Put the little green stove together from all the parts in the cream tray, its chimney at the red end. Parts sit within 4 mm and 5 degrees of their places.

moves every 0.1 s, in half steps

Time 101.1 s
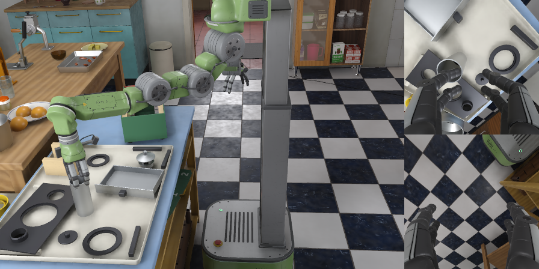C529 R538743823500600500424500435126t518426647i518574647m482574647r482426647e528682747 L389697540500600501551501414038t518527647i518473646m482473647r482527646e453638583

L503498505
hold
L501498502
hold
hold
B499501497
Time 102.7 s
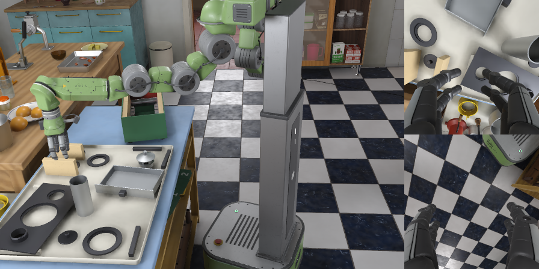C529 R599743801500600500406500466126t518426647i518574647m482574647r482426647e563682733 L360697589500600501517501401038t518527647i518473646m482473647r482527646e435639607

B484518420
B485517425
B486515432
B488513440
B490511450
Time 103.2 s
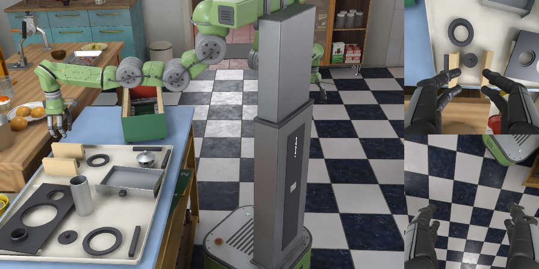C529 R636743772500600500400500491126t518426647i518574647m482574647r482426647e584682716 L351697629500600500491500400038t518527647i518473646m482473647r482527646e428639627

B492509461
B494506474
B497502487
hold
hold
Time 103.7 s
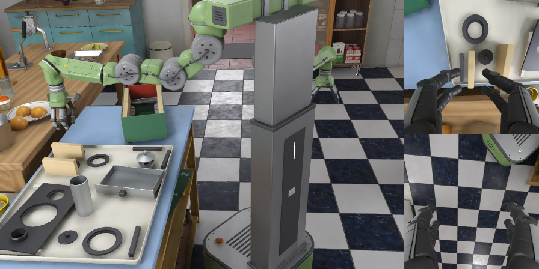C529 R646743760500600500400500500126t518426647i518574647m482574647r482426647e590682709 L350697642500600500483500402038t518527647i518473646m482473647r482527646e426639634

hold
hold
hold
hold
R502506499e500506500 L502506499e498506501
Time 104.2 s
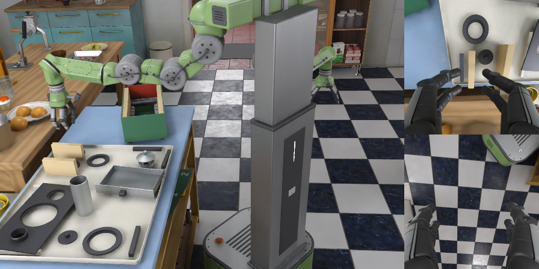C529 R646743761500600500400500499126t518426647i518574647m482574647r482426647e590682710 L350697642500600500483501402038t518527647i518473646m482473647r482527646e426639633

R502522499e500522500 L503520501e498522501
R500540500e500538500 L503536501e500538500
R500548500e500546500 L502546499e500546500
R502548499e500546500 L502548499e500546500
R502542499e500544500 L502542499e500544500
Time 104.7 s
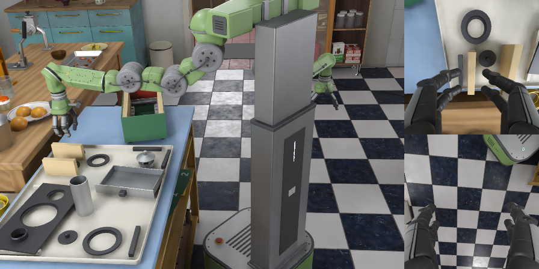C529 R646753761500600499400500499126t518426647i518574647m482574647r482426647e589691709 L350707642500600500483501402038t518527647i518473646m482473647r482527646e426648633

R502526499e500532500 L502524499e500530500
hold
hold
hold
R502502499
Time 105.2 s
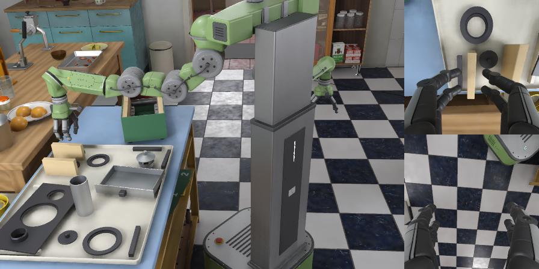C529 R646756761500600500400500499126t518426647i518574647m482574647r482426647e589695709 L350710642500600501483501402038t518527647i518473646m482473647r482527646e426652633

hold
L502502499
L500508500
L499512498
L500508500
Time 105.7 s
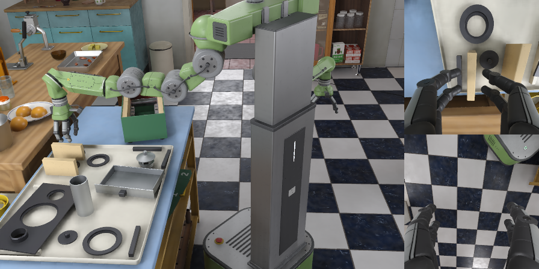C529 R646756761500600500400500499126t518426647i518574647m482574647r482426647e589695709 L350712642500600500483501402038t518527647i518473646m482473647r482527646e426652633

hold
L502500499
hold
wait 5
L502506499498500501500
L501516502
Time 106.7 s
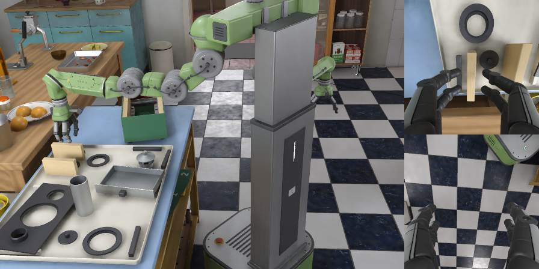C529 R646756761500600500400500499126t518426647i518574647m482574647r482426647e589695709 L349713642500600500483500402038t518527647i518473646m482473647r482527646e426653634

L501530502
L500536500
L502536499
L502528499
L504518498
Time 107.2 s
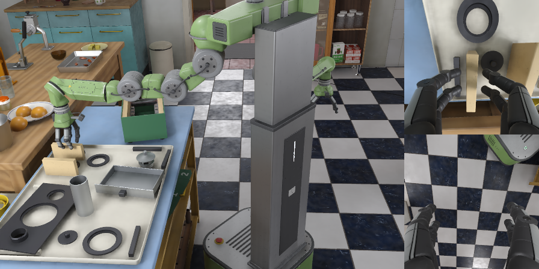C529 R646756761500600500400500499126t518426647i518574647m482574647r482426647e589695709 L349722643500600500483500402038t518527647i518473646m482473647r482527646e426656634

L502506499
L502502499
hold
hold
Lt500497500i500502500m500503500r500498500
Lt500492500i500508500m500508500r500492500
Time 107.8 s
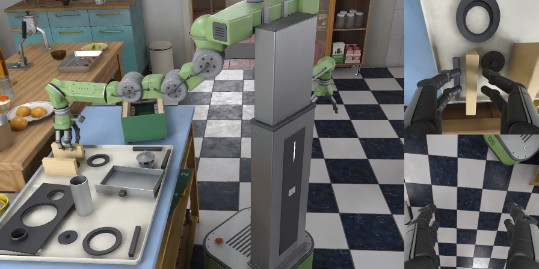C529 R646756761500600500400500499126t518426647i518574647m482574647r482426647e589695709 L349723643500600500483500402036t518525647i518473646m482474647r482526646e426657634

Lt500488500i500511500m500512500r500489500
Lt500493500i500511500m500511500r500489500
Lt500495500i500505500m500505500r500495500
Lt500499500i500501500m500501500
Lt500490496i500512495m500513494r500488495
Lt500482492i500523489m500525488r500476489
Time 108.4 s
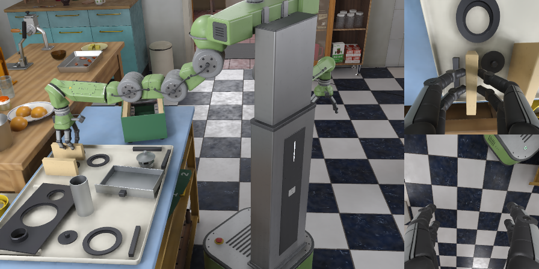C529 R646756761500600500400500499126t518426647i518574647m482574647r482426647e589695709 L349723643500600500483500402017t518516646i518483646m482484646r482517646e426657634

Lt500479490i500528486m500529485r500472486
Lm500528486
hold
hold
Lt500481491
hold
L502494499
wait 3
L503482501
L505466504
L507442521501498502500
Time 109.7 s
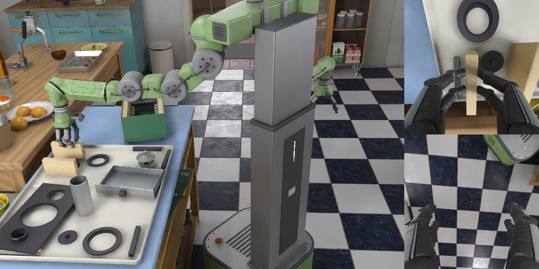C529 R646756761500600500400500499126t518426647i518574647m482574647r482426647e590695709 L349720643500600500483500402015t519515646i518483646m482484646r482516646e426656634

L510424542503498501500
L515418573504496500500e505468531
L523424596506494499500e506474542
L530436610508492498500
L535442615508492498500e516476548
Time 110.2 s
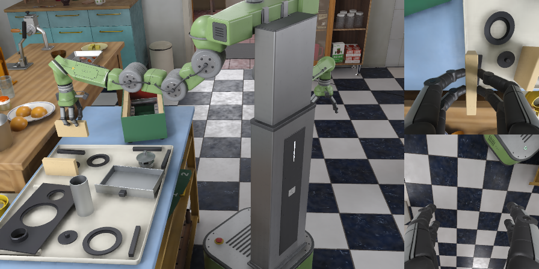C529 R646756761500600500400500499126t518426647i518574647m482574647r482426647e589695709 L353703662500600504487504401015t519515646i518483646m482484646r482516646e428649642

L542450616508492498500e519486549
L546452614509494500500
L551454611509494500500
L556454608509492500500e528484546
L561454606508492498500e529490543
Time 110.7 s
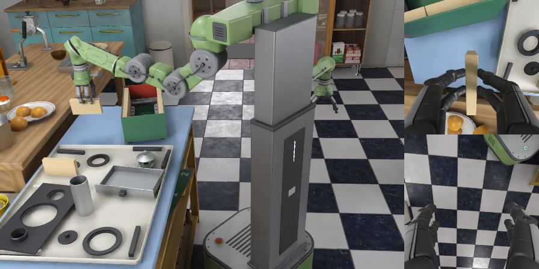C529 R646756761500600500400500499126t518426647i518574647m482574647r482426647e589695709 L365691691500599510494510401015t519515646i518483646m482484646r482516646e434645655

L564454602509492500500e529490543
L568452600509492500500e531486542
Re500500500 L570454596509492500500e536482540
L576452594509494500500e536488540
L580454589509494500500e540492538
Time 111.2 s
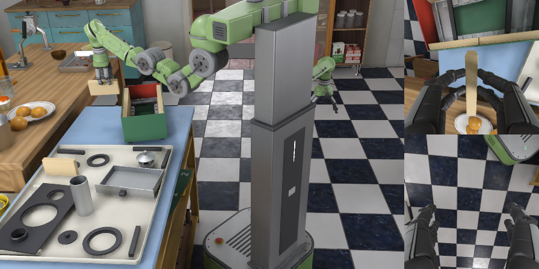C529 R646756761500600500400500499126t518426647i518574647m482574647r482426647e590695709 L382680718499599517501517401015t519515646i518483646m482484646r482516646e443642665

L584454587509492500500e539492536
L586454584509492500500
L590460577509494500500
L591468572509494500500
L591488568509492500500
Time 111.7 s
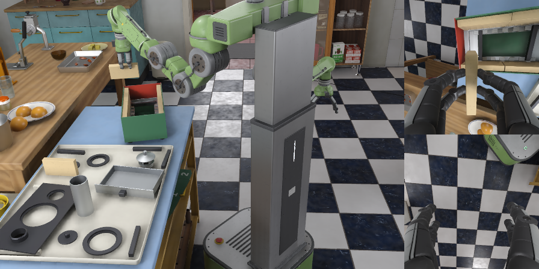C529 R647756761500600500400500499126t518426647i518574647m482574647r482426647e590695709 L402671738497597523506523403015t519515646i518483646m482484646r482516646e455640673

L587514559506492499500
L567548542504496500500
L542570525504498500500
L521572510
L507554501
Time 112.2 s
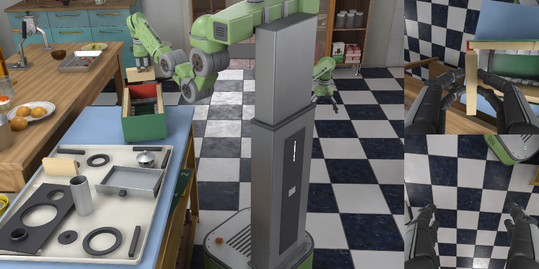C529 R647756761500600499400500499126t518426647i518574647m482574647r482426647e589695709 L419683750496596527511528404015t519515646i518483646m482484646r482516646e464651675

L501530497
L500514496
L501502497
hold
hold
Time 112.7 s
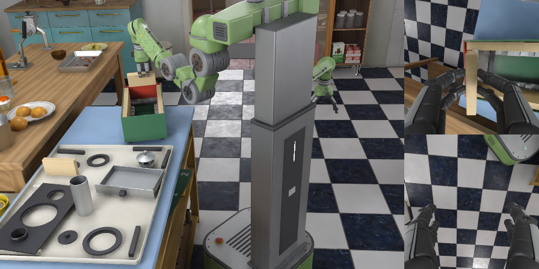C529 R647756761500600500400500499126t518426647i518574647m482574647r482426647e590695709 L420688751496596528511528405015t519515646i518483646m482484646r482516646e465654675

hold
hold
L500496496
L499496494
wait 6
L499508498501500502500
L498522501500500504500
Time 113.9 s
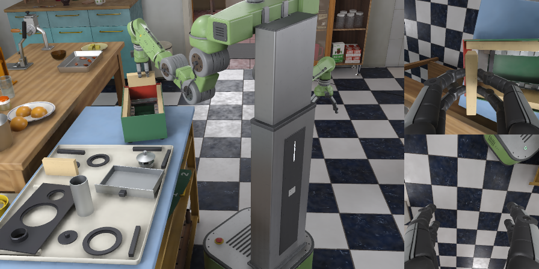C529 R647756761500600500400500499126t518426647i518574647m482574647r482426647e590695709 L419688750496596528511528405015t519515646i518483646m482484646r482516646e465654674

L499536503
L500542504
L501548506
L501544506
L498536505
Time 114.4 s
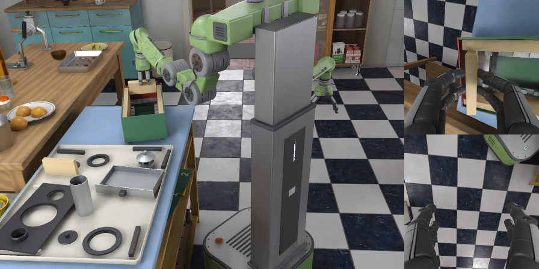C529 R647756761500600500400500499126t518426647i518574647m482574647r482426647e590695709 L419700752495596527510528404015t519515646i518483646m482484646r482516646e466661675

L499528503
L498524501
L500522500
L499514498
L501508497
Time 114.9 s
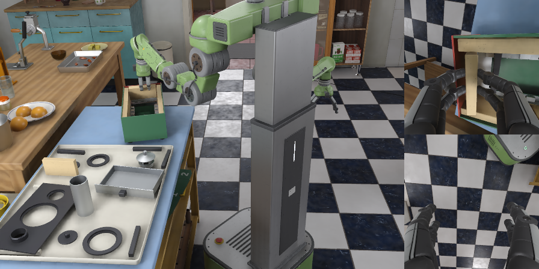C529 R647756761500600500400500499126t518426647i518574647m482574647r482426647e590695709 L419707753495596527510528404015t519515646i518483646m482484646r482516646e466664675

L500502496
hold
hold
hold
L501498497t500490496i500515494m500514494r500486494
Lt500499500i500501500m500501500r500499500
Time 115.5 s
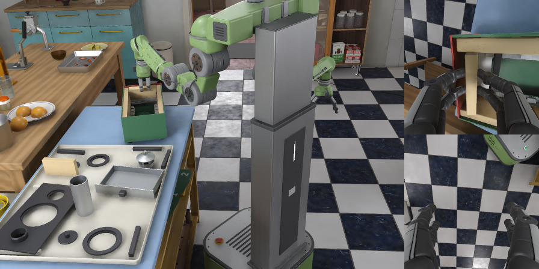C529 R647756761500600500400500499126t518426647i518574647m482574647r482426647e590695709 L419708753495596528510528405016t519515646i518483646m482484646r482516646e466664675

Lt500501500i500499500m500499500r500501500
Lt500501500i500499500m500499500r500501500
Lt500502499i500499499m500499499r500501499
Li500500499
Lt500501500r500501500
